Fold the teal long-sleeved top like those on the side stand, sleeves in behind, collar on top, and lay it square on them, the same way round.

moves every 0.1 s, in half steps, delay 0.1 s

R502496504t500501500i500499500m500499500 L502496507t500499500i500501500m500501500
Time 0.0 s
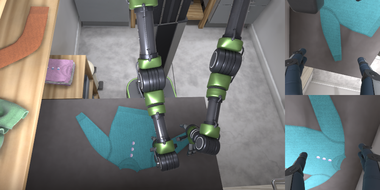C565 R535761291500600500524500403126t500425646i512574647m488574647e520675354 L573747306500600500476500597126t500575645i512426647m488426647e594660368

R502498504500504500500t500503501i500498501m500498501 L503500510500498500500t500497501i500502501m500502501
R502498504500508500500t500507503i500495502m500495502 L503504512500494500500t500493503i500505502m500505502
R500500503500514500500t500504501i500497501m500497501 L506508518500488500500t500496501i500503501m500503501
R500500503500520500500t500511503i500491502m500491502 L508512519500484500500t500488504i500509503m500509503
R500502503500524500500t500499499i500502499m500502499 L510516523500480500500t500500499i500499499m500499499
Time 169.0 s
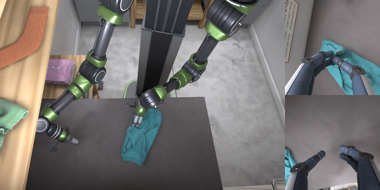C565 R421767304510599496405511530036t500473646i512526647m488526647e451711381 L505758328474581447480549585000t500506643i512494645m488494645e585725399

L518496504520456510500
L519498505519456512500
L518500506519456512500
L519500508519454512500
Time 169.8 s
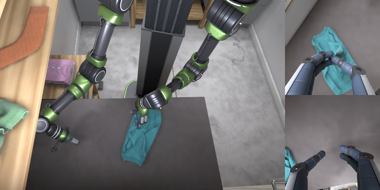C565 R421767304510599496405511530036t500473646i512526647m488526647e451711381 L510758330486588455438528574000t500506643i512494645m488494645e587725401

L520504510519454512500
L520504510519454512500
L520506510517454514500
L521508512517456514500
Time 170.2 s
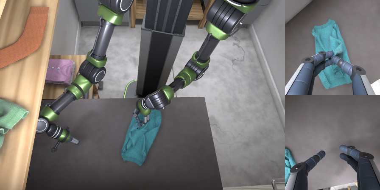C565 R421767304510599496405511530036t500473646i512526647m488526647e451711381 L513759331491592462418515556000t500506643i512494645m488494645e590725404

L522510515517456514500
L523512516519456512500
L525516517519454512500
L522516517519456512500
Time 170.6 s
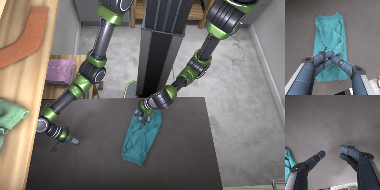C565 R421767304510599496405511530036t500473646i512526647m488526647e451711381 L516761333493595469408506539000t500506643i512494645m488494645e592725407

L516512512513468510500
hold
L505502504503492502500
hold
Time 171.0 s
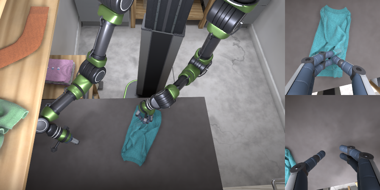C565 R422767304510599496405511530036t500473646i512526647m488526647e451711381 L518763335493596474403499523000t500506643i512494645m488494645e595725410

hold
hold
hold
L503500502502494501500
L505500504503490502500
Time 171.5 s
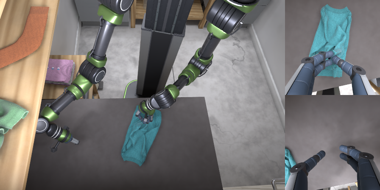C565 R421767304510599496405511530036t500473646i512526647m488526647e451711381 L518763335493596475402499522000t500506643i512494645m488494645e595725410

L506500505506482505500
L509500505509478507500
L511502506511472509500
L512506507511468511500
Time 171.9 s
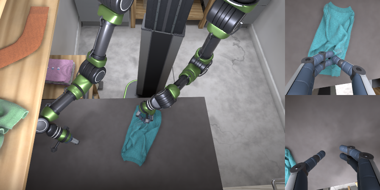C565 R421767304510599496405511530036t500473646i512526647m488526647e451711381 L519763336493597478401495511000t500506643i512494645m488494645e596725411

L514510511511464511500
L516512512513462513500
L518516516514462511500
L519518518513462513500
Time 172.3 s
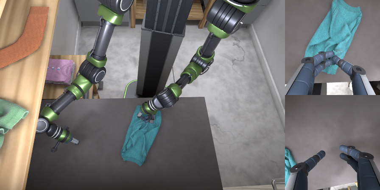C565 R421767304510599496405511530036t500473646i512526647m488526647e451711381 L521765337490598483401489491000t500506643i512494645m488494645e599724415

L522520520513462513500
L522520520511464511500
L524522521511464511500
L525526523510464510500
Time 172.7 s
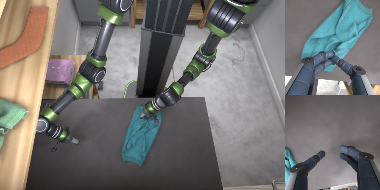C565 R421767304510599496405511530036t500473646i512526647m488526647e451711381 L524768340487598487405484473000t500506643i512494645m488494645e601724418

L527532527511464511500
L528538529509464512500
L530544534509466512500
L531546535507470511500
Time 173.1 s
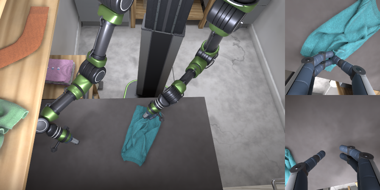C565 R421767304510599496405511530036t500473646i512526647m488526647e451711381 L528773344484598490413481454000t500506643i512494645m488494645e606722424

L530546534504476508500
L528544532501482506500
L525540530498488503500
L520534526496492502500
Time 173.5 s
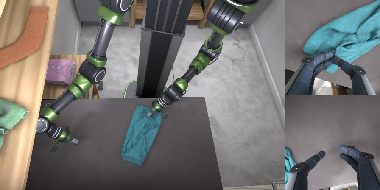C565 R422767304510599496405511530036t500473646i512526647m488526647e451711381 L532780349481598490421478443000t500506643i512494645m488494645e611719430

L515528522
L512522517496496502500
L509514512497498500500
hold
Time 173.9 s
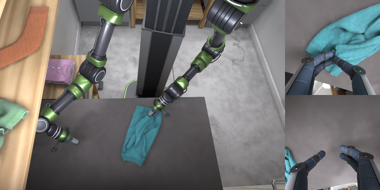C565 R422767304510599496405511530036t500473646i512526647m488526647e451710381 L534785352480597487423477441000t500506643i512494645m488494645e615718432

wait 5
L500500503
L499500502
hold
hold
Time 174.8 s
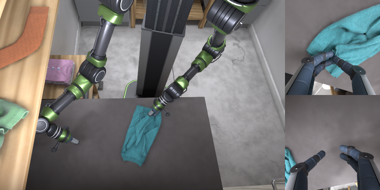C565 R422767304510599496405511530036t500473646i512526647m488526647e451710381 L534785352480597487423476441000t500506643i512494645m488494645e616717432

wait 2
L503508505502504494500
L507516511501508488500
L507522513502512484500
L509522515502512481500
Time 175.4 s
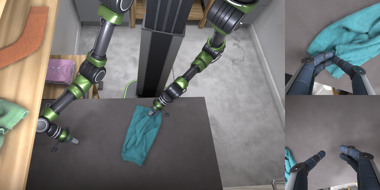C565 R422767304510599496405511530036t500473646i512526647m488526647e451710381 L535787353483598488421479442000t500506643i512494645m488494645e616718432

L507516511
L505510507502506491500
hold
hold
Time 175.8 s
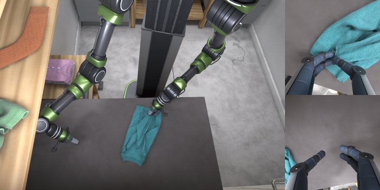C565 R422767304510599496405511530036t500473646i512526647m488526647e451710381 L536789354490599489417486446000t500506643i512494645m488494645e615718430

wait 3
Lt500498499i500502499m500502499
Lt500503501i500497500m500497500
Lt500508503i500493502m500493502
Lt500509503i500492502m500492502
hold
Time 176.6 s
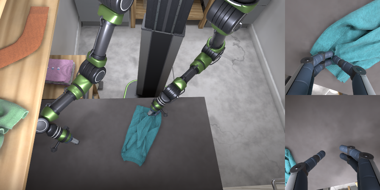C565 R422767304510599496405511530036t500473646i512526647m488526647e451710381 L536790354490599490417486446003t500510644i512490646m488491646e615718430

hold
L503500505t500505500i500495500m500495500
L507500508
L507500513501502498500m500496500
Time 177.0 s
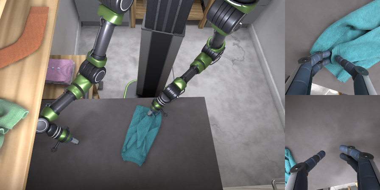C565 R422767304510599496405511530036t500473646i512526647m488526647e451710381 L536790354490599490417486446013t500516646i512485647m488486647e615718430

L506498515504506495500t500502500
L505498519505512494500i500499500m500498500
L505498522506516492500t500502500i500498500m500498500
L508498529505520491500
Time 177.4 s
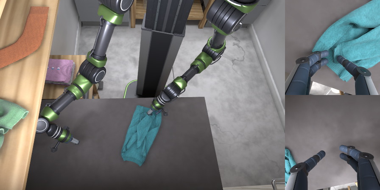C565 R422767304510599496405511530036t500473646i512526647m488526647e451710381 L536789356492599491415488448020t500519645i512482647m488482647e616718430

L507498536505524491500t500502500i500498500m500498500
L508494535503526492500
L509490530502530497500t500502500i500498500m500498500
L512478520500534497500t500501500
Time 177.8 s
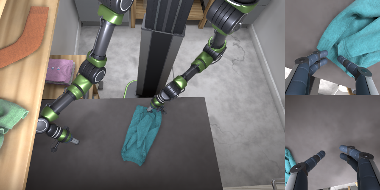C565 R422767304510599496405511530036t500473646i512526647m488526647e451710381 L538789361496600495408494460024t500521646i512480647m488480647e617717430

L513468510496536499500t500502500i500498500
L514458501493536499500t500501500m500499500
L512454497493536499500
L511454493494534501500
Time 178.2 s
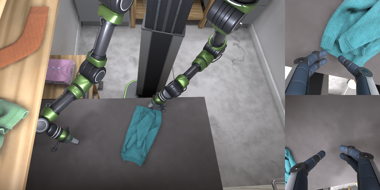C565 R422767304510599496405511530036t500473646i512526647m488526647e451710381 L539785363496600494403495476027t500523646i512478647m488479647e617717433

L509456489494534501500
L508458486494532501500
L508460483494530501500
L508462481496528499500
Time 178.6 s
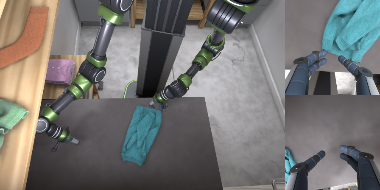C565 R422767304510599496405511530036t500473646i512526647m488526647e451710381 L541778361494599491400494494028t500523646i512478647m488478647e614717435

L509462479496528499500
L509464476496526499500
L509464476496524499500
L509468476496520499500
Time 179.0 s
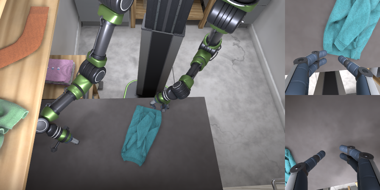C565 R422767304510599496405511530036t500473646i512526647m488526647e451710381 L542773358493599490401494510028t500523646i512478647m488478647e610718435

L509474479496518499500
L508478481497514500500
L507484485497510500500
L504488488
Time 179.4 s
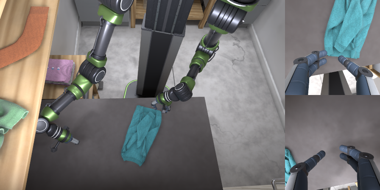C565 R422767304510599496405511530036t500473646i512526647m488526647e451710381 L543768354492599488402495520028t500523646i512478647m488478647e606719433

L502494494500504500500
hold
hold
hold
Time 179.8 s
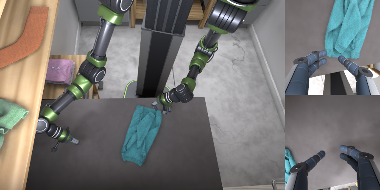C565 R422767304510599496405511530036t500473646i512526647m488526647e451711381 L543767353492599488403495523028t500523646i512478647m488478647e604720432

hold
R505498504498498506500 L503498500497504498500
R506498505494492511500 L504496495494510498500
R511498506490486515500 L505496491491518495500
R513496506487480520500 L504496488489522494500
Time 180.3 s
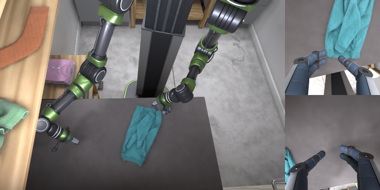C565 R422767304507600495404508528036t500473646i512526647m488526647e452712382 L543767352493599487403496526028t500523646i512478647m488478647e604720431

R517498508483476525500 L505496484486528492500
R520498510479472530500 L505494481483534492500
R521498512478468531500 L506494479482536491500
R521498512478466534500 L506494479482538491500
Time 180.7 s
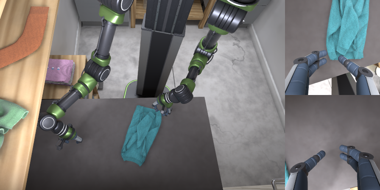C565 R424767305497599488402499517036t500473646i512526647m488526647e457715386 L544766350494598482407502538028t500523646i512478647m488478647e603721430

R520498510480464532500 L506494479483538489500
R520498510480464532500 L505494478483538489500
R521498509482464529500 L505494478483538489500
R521500509485464529500 L505496478481538488500t500501500i500499500m500499500
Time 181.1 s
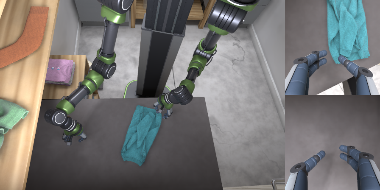C565 R426767306484595475401483500036t500473646i512526647m488526647e463719393 L545765346495596474417511555028t500523646i512478647m488478647e602722427

R521500509486462527500 L505496478481538488500
R521500509488462529500 L505496478483536489500
R520498510490464525500 L505496478483536489500
R521500509491464524500 L505498478483536489500
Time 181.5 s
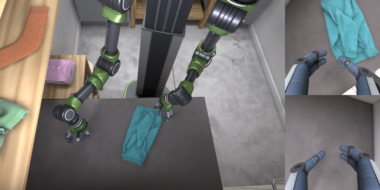C565 R429767307476590463407468483036t500473646i512526647m488526647e468722399 L545765342494594465431521569029t500524646i512477647m488477647e601723424

R519500508495464522500 L505498478484536488500
R519500508497464520500 L505498478484534488500
R519498508500462520500 L506498477484534488500
R519498508501462518500 L505498478484534488500
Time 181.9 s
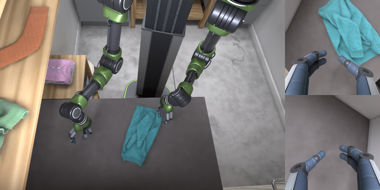C565 R432767308473585454418455465036t500473646i512526647m488526647e472723404 L546764338493590458449533580030t500524646i512477647m488477647e600723422

R519498508502462520500 L505500478484536488500
R519500508504460521500 L505500478484536485500
R521500506504460521500 L505500478484536485500
R520498503504458521500 L503500477482536484500m500499500
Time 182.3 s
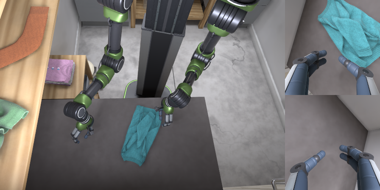C565 R435767308474583450430448450036t500473646i512526647m488526647e473724405 L546764334490588453465542584030t500524646i512477647m488477647e599724420

R520498503504458521500 L504500475481536485500
R520498503505456522500 L504500475480538484500
R520500503505456522500 L503500477480538484500
R520498503505454522500 L503498477481538482500
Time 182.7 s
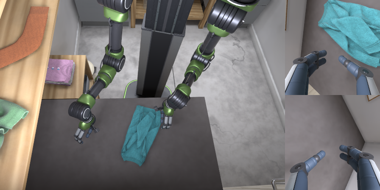C565 R438767309477581445453442434036t500473646i512526647m488526647e475724407 L547764330487583446489553584030t500524646i512477647m488477647e598724419

R520498503504454524500 L503498477482538484500
R520498503504454524500 L503500477482538484500t500501500i500499500
R520500503505456522500 L503500477484538485500
R520500503505456522500 L503500477484540485500
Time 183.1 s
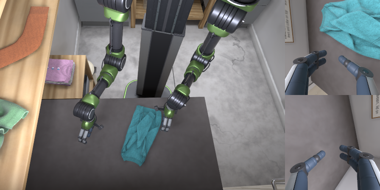C565 R441767309481580443475439425036t500473646i512526647m488526647e476724408 L547764326483579441508560579030t500524646i512477647m488476647e598724418

R522498502507456521500 L504500475487540484500
R522498502505456519500 L504500475488540486500
R520498500506458518500 L504498475491538485500
R520498500506460518500 L501498476491538485500m500499500
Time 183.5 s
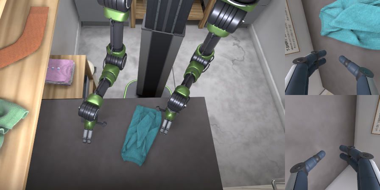C565 R444767309486580441500441420036t500473646i512526647m488526647e477725409 L547764322477576440529564571031t500525646i512476647m488476647e597724417

R522498502509460517500 L501498476494538485500
R522500502510460516500 L501500476495540483500
R523500500513460516500 L503500474498540480500
R521500499514460514500 L501500476500540480500
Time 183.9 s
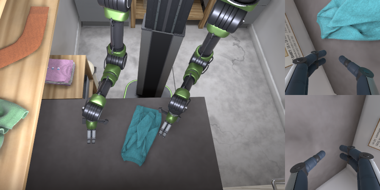C565 R447767309491581442523445420036t500473646i512526647m488526647e478725410 L547764318470576443548564560032t500525646i512476647m488476647e596725415

R516498500511470509500 L501500483500528484500
L500498490500516490500
hold
hold
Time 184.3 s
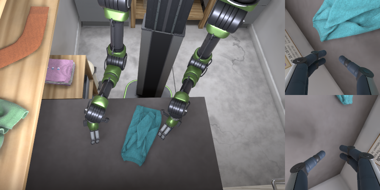C565 R450767308496584446540452422036t500473646i512526647m488526647e478724408 L547765315468579448563559550032t500525646i512476647m488476647e593725411

hold
hold
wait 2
R500500500
hold
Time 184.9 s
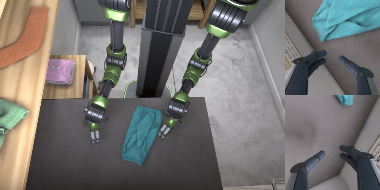C565 R450767308497584446541452422036t500473646i512526647m488526647e478724408 L547765315468579448564558550032t500525646i512476647m488476647e593725410

R499500502
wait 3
R507500501506488505500 L502500494501514493500t500501500i500499500
R514500498511474509500 L501500486501526486500
R521500496517464511500 L500500477502538478500
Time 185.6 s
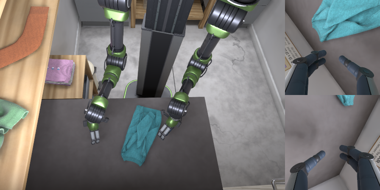C565 R451767308498585448546455423036t500473646i512526647m488526647e478724408 L547765314468580450568556547033t500525646i512476647m488476647e592725409

R521500496520458510500 L500500474504542475500
R524500496521458512500 L498500473504544475500
R524500496520456510500 L497500475504542475500
R524500496520458510500 L497500475503542474500
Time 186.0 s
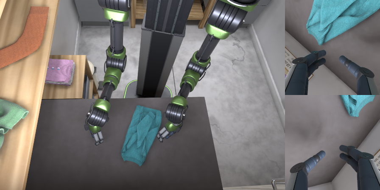C565 R454768308503590456562464430036t500473646i512526647m488526647e478724405 L547765310468585458582547533033t500526646i512475647m488476647e590725404

R524500496518458509500 L497500478503542474500t500501500i500499500m500499500
R522500495517458508500 L497500475503544477500
R522500495515458507500 L496500476503544480500
R522500495512458507500 L496500476502544481500
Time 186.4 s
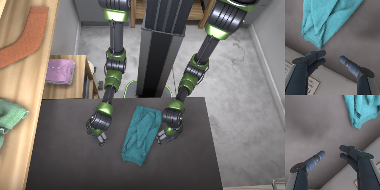C565 R458768307508594468580475445036t500473646i512526647m488526647e478723400 L547765306471590468594534510035t500527646i512475647m488475647e586725397

R522500495511458506500 L496502476502542484500
R522502495509456505500 L496502476502544484500
R523502493509456502500 L496502476504544485500
R522502492509454502500 L494502475506546487500
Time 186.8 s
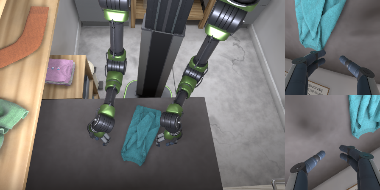C565 R461768306511596475590479461036t500473646i512526647m488526647e479723399 L546766303472593476596526491035t500527646i512474647m488475647e584725394

R522502492509454502500 L494504475507546488500
R523502490509452502500 L493504474509546489500
R523502490509450502500m500501500 L491504475509548489500
R523502490508450503500 L490504477509548489500
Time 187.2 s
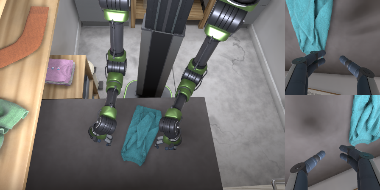C565 R465769305516597483597482484036t500473646i512526647m488526647e479722397 L545767299474596486592521468035t500527646i512474647m488475647e582724389

R523502490506450502500 L489506479507548488500t500501500i500499500m500499500
R523502490505450504500 L489504479506548489500
R523504490503452502500 L489506479505548491500
R521504489502452501500 L488506480503546492500
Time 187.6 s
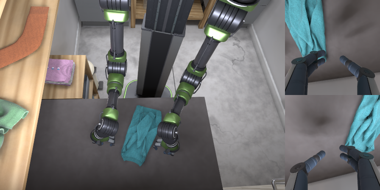C565 R468770303518598491598483510036t500473646i512526647m488526647e480722396 L543768295477597497582518446036t500527646i512474647m488474647e580723384

R523504490502452501500 L488506480502544494500
R523504487499452502500 L486508482500544497500
R524504489496454502500t500499500i500501500 L486506482497544498500
R523504487496454502500 L485508483496544499500
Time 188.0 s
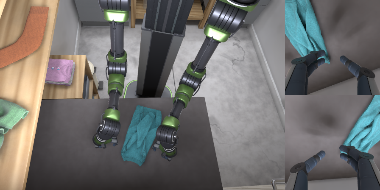C565 R472771301518598497592484535036t500473646i512526647m488526647e480722395 L541769292481598504567516428037t500528646i512474647m488474647e578722380

R523506490494454501500 L484508485496544499500
R521506489494454501500 L481508485494544501500
R521506489494454501500 L481508485494544501500
R523506487494454501500 L481508485493544502500
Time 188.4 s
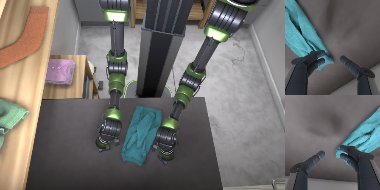C565 R475772299519598499581485557037t500472646i512527647m488526647e480722396 L539771289482598506548514414037t500528646i512474647m488474647e578721379

R523508487494454501500m500501500 L480510484493546502500t500501500i500499500m500499500
R524508486493454499500 L478510485493548502500
R524510486493454499500 L478510485493548502500
R522508485493452499500 L477510487493548502500
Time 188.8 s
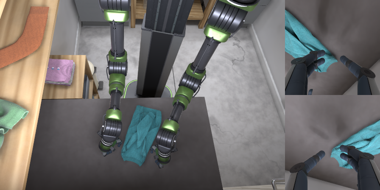C565 R479773297518598501562488578038t500472646i512527647m488527647e481722396 L535772286483598507522511403038t500528646i512473647m488473647e577721377

R521508486492452501500 L477512487493548502500
R520508485492456501500 L477510490493546502500
R517508488493460499500 L479510491495540503500
R515506491493468499500 L483508492495534503500
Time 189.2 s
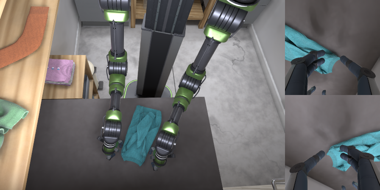C565 R482775294518598502543491590038t500472646i512527647m488527647e481722396 L532774285484598508500509400038t500528646i512473647m488473647e577720376

R512504494494474498500 L487506494495526503500
R508502496496484499500 L492504497496518502500
hold
hold
